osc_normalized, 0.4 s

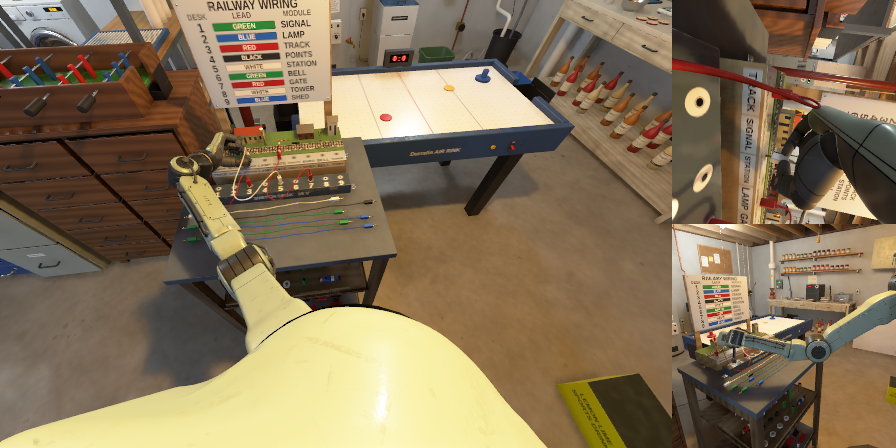R 735 452 93, 61 -63 -48, 76 64 14, 0, tips 22 42 129, 24 68 131, 8 54 76, -13 52 67. Base. Camera 100 14 668, 57 12 -81, 20 -98 0

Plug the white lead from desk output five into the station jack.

[0.010, 0.007, -0.088, 0.009, -0.003, 0.005, 1.00, 0.000, 0.000, 0.000, 0.000, 0.000, 0.000, 0.000, 0.000, 0.000, 0.000, 0.000, 0.000, 0.000, 0.000, 0.000]
